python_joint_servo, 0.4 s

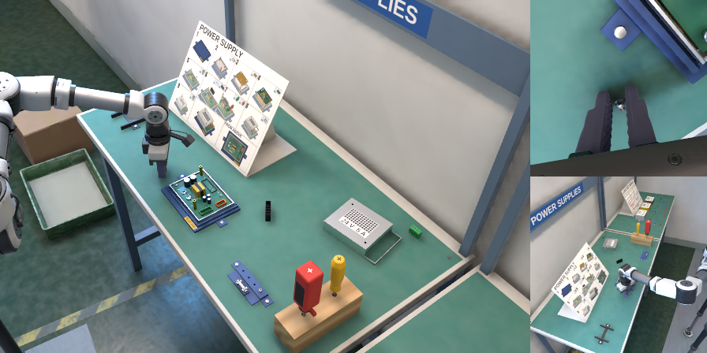R joints -78 103 104 103 80 76 6, 671 249 13, -4 2 -100, -45 -89 0, 14. Torso joints 620. Base. Camera 374 -879 1094, 35 62 -70, 87 -49 0
arm.servo_j([-1.366, 1.802, 1.822, 1.793, 1.398, 1.327, 0.097])
arm.gripper.move(0.014)
torso.move(0.620)
base.move(0.000, 0.000, 0.000)

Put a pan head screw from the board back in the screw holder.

arm.gripper.move(0.000)
